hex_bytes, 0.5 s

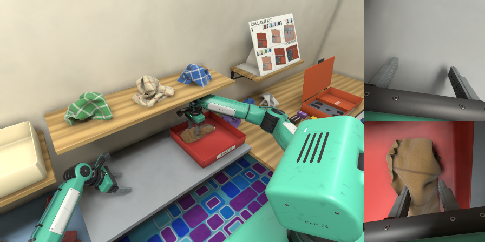R 62 725 860, -2 100 4, -59 -4 81, 48. L -260 739 527, 54 75 39, 60 -1 -80, 90. Base. Camera 1605, 0 61 79, 100 1 0

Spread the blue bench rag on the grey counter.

8057E678F55E7D28018FB8008008008008008002ED800800800
